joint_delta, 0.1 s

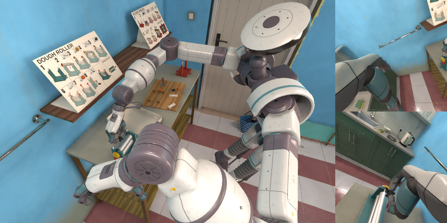R joints 116 20 -104 83 94 -41 2, 789 133 1005, -1 0 -100, 49 87 0, 6, tips 24 38 133, 27 73 136, 8 55 79. L joints 75 67 -10 99 69 -100 13, 657 565 1295, 0 0 -100, -100 0 0, 119, tips 21 14 152, 30 -130 154, 6 -130 154. Torso joints 487. Base. Camera 516 785 1796, 1 -75 -67, -100 -1 0

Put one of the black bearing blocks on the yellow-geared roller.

R478460521441534494427494t501508497i501493497m500499500 L502500501501501499501500 T499 B500500500
